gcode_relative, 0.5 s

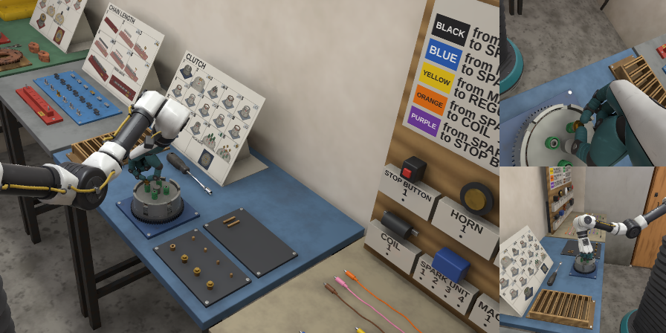R 544 -291 959, -7 -16 -98, 7 98 -17, 0, tips 18 35 107, 19 55 108, 6 45 62, -10 42 56, -22 42 51. Base. Camera -544 -845 1852, 80 20 -57, 28 -96 7

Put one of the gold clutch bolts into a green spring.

G91 G1 X-0.5 Y0.2 Z-1.4 A0.0 B0.0 C0.0 S0.6
